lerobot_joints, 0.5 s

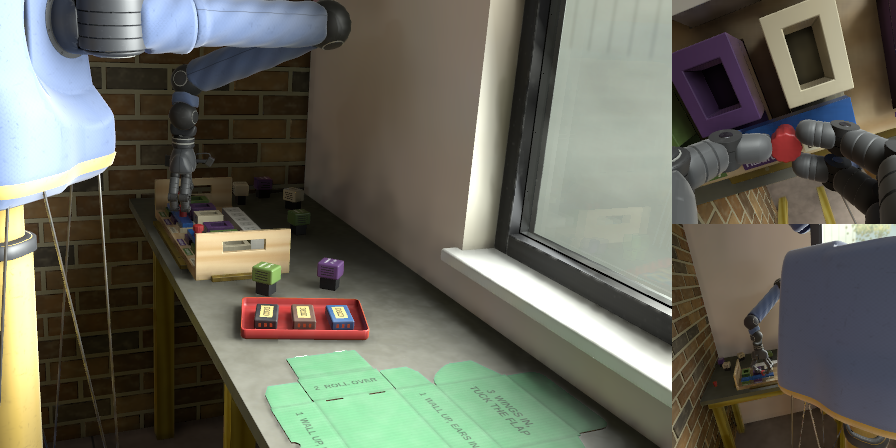R joints 94 34 -119 129 -67 -14 -19, 526 -137 930, 0 0 -100, -94 -34 0, 16, tips 0 -21 158, 15 19 160, -15 18 159. Torso joints 844. Base. Camera -1278 -1198 1518, 91 31 -28, 33 -94 6
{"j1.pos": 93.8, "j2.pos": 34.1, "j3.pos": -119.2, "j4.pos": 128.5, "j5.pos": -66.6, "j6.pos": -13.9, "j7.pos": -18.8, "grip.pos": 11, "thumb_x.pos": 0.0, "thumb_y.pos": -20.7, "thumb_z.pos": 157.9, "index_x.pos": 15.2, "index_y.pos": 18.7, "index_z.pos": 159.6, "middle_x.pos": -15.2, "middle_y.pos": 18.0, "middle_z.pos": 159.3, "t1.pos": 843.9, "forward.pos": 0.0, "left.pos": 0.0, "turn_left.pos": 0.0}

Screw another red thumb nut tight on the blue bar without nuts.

{"j1.pos": 91.7, "j2.pos": 35.4, "j3.pos": -116.4, "j4.pos": 128.4, "j5.pos": -68.7, "j6.pos": -14.1, "j7.pos": 35.0, "grip.pos": 1, "thumb_x.pos": 0.0, "thumb_y.pos": -12.0, "thumb_z.pos": 153.9, "index_x.pos": 15.2, "index_y.pos": 10.3, "index_z.pos": 155.8, "middle_x.pos": -15.2, "middle_y.pos": 11.1, "middle_z.pos": 156.0, "t1.pos": 843.9, "forward.pos": 0.1, "left.pos": 0.1, "turn_left.pos": 0.0}
